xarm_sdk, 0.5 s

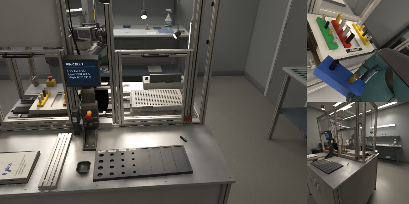R 564 -193 1095, 3 -1 -100, -9 -100 1, 28, tips 15 27 122, 21 70 123, 4 70 123, -13 70 119, -28 68 107. Base. Camera 1985 -1039 1718, -62 62 -49, 70 72 2
arm.set_servo_cartesian([564.4, -193.0, 1095.0, 179.6, -1.5, -5.0])
arm.set_gripper_position(257)
arm.move_thumb(14.9, 26.6, 121.8)
arm.move_index(21.3, 69.7, 122.7)
arm.move_middle(4.0, 69.9, 122.7)
arm.move_ring(-13.0, 70.0, 119.1)
arm.move_little(-27.7, 67.7, 107.5)
base.move(0.0, 0.0, 0.0)

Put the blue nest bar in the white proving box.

arm.set_servo_cartesian([583.4, -295.1, 1102.6, 177.0, -1.9, -14.7])
arm.set_gripper_position(119)
arm.move_thumb(16.9, 57.5, 108.8)
arm.move_index(20.8, 52.7, 118.7)
arm.move_middle(4.1, 59.8, 119.7)
arm.move_ring(-12.6, 65.3, 118.1)
arm.move_little(-27.8, 68.4, 107.5)
base.move(0.0, -0.1, 0.0)
